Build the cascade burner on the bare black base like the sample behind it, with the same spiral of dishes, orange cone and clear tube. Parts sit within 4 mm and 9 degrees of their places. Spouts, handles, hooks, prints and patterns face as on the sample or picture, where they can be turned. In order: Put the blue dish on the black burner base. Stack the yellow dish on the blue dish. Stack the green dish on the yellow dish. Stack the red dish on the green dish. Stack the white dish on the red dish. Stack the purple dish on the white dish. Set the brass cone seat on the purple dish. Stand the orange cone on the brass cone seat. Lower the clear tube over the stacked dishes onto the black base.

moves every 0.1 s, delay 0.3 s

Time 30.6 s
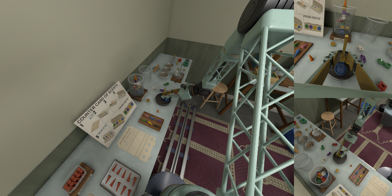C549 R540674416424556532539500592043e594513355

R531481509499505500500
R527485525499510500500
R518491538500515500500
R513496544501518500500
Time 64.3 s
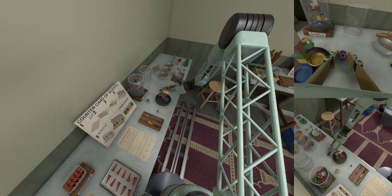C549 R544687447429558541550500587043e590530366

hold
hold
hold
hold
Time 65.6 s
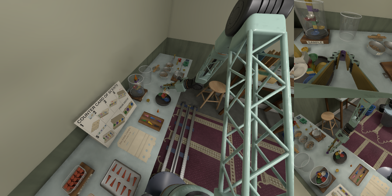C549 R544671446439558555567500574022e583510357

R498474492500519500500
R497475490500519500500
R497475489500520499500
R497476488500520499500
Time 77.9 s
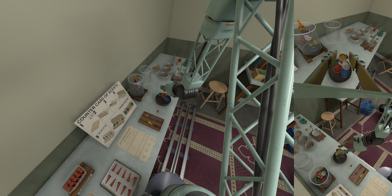C549 R539645415484561578598500520054e552476331

R497505462496487499500
R494515467497482500500
R491523473498480500500
R490524474498479500500
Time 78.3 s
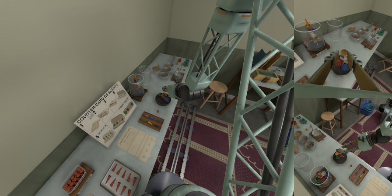C549 R539642402480564574596499526038e557471324

R489526475499479501500
R490527476499479502500
R489528478500479502500
R489529480501479503500
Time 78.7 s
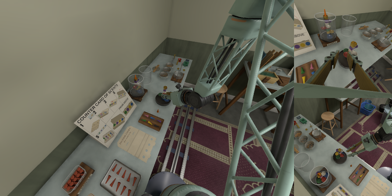C549 R536650390462566565586498551038e568478332

R489530482501480503500
R490529485501483503500
R491525491501489503500
R494520497500495503500
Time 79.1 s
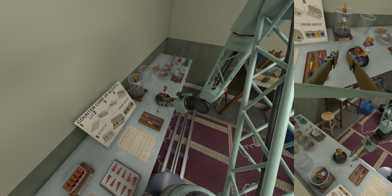C549 R531662381444564553568499573038e580491343

R496511500
R499504500500499500500
hold
hold
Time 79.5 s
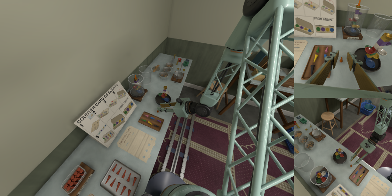C549 R528672378435561545558500582038e585502350

R497507502
R495514503
R492522505
R491525505
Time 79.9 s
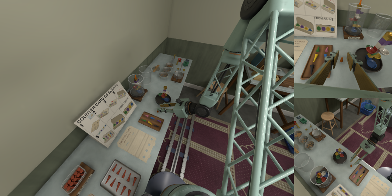C549 R528672378435561545557500582038e585503351

R493522505
R496516504
R498507501
hold
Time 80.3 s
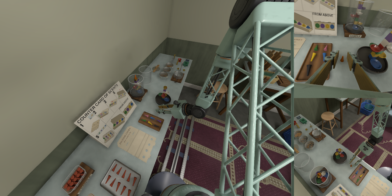C549 R524682380435561545557500582038e583514359

hold
R500499500500500500471
hold
hold
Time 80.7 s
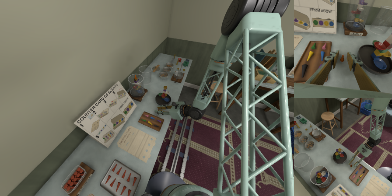C549 R523684381435561545557500582038e582516360

hold
hold
hold
hold
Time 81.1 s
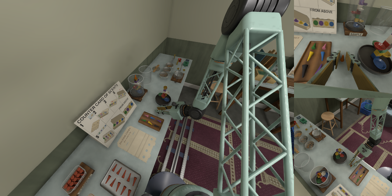C549 R523684381435561545557500582013e582516360

hold
R500493500
R501483501
R502469503
R503460507
R505453512
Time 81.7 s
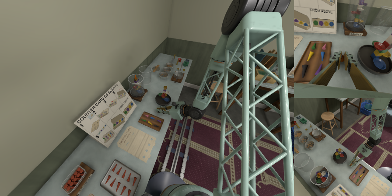C549 R523682381435561545557500582011e582512358

R507451517
R509452522
R511455526
R513458531
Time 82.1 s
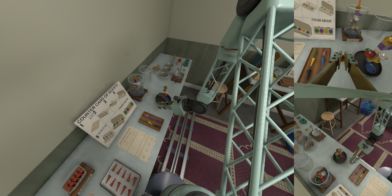C549 R525665385435562545557500582011e579492343

R515460533
R516463536
R517468538
R516476538
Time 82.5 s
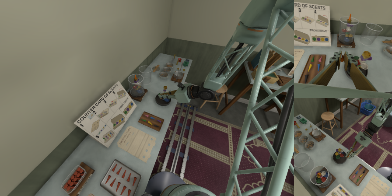C549 R530646396435562544557500582011e578478329

R514485535
R509498524
R505507513
R502508505
